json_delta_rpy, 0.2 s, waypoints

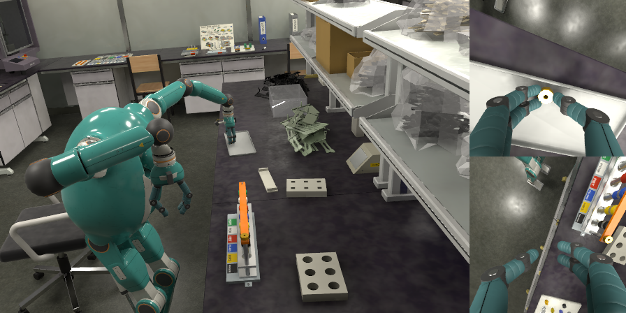R 360 -398 1100, 0 0 -100, 85 53 0, 29, tips 0 -23 145, 12 23 146, -12 23 147. L 267 765 820, 0 0 -100, -48 88 0, 16, tips 0 16 144, 12 -18 146, -12 -17 146. Base. Camera 764 -1328 1702, -20 89 -42, 98 19 -8

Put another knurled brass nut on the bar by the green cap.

{"right": {"position": {"x": 19.5, "y": 8.0, "z": -11.7}, "rotation": {"roll": 0.0, "pitch": 0.0, "yaw": 13.7}, "grip": 0.24, "thumb": {"thumb_x": 0.0, "thumb_y": -0.7, "thumb_z": 0.1}, "index": {"index_x": 0.0, "index_y": 0.6, "index_z": 0.1}, "middle": {"middle_x": 0.0, "middle_y": 0.6, "middle_z": 0.2}}, "left": {"position": {"x": 0.4, "y": -2.2, "z": 10.0}, "rotation": {"roll": 0.1, "pitch": -0.5, "yaw": -0.2}, "grip": 0.01, "thumb": {"thumb_x": 0.0, "thumb_y": -6.5, "thumb_z": -2.2}, "index": {"index_x": 0.0, "index_y": 7.2, "index_z": -2.0}, "middle": {"middle_x": 0.0, "middle_y": 5.8, "middle_z": -1.9}}, "base": {"forward": 0.2, "left": -0.3, "turn_left": 0.0}}
